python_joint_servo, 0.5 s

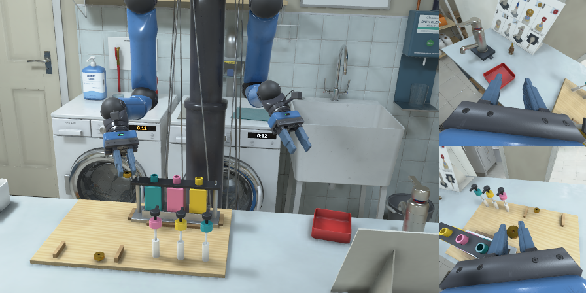R joints 4 -8 113 30 -58 144, 543 -155 182, 73 37 -58, 45 -89 1, 25. L joints 8 -28 137 -23 -58 -153, 407 337 231, 70 43 -57, 53 -85 0, 45. Torso joints 827. Base. Camera 1687 179 698, -93 -6 -35, -8 100 3
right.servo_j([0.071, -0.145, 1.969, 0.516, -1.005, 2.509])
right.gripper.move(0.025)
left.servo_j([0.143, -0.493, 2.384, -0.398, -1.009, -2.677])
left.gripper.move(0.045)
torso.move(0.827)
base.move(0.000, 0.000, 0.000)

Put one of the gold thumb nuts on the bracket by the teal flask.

right.servo_j([0.019, -0.289, 2.066, 0.495, -0.940, 2.532])
right.gripper.move(0.000)
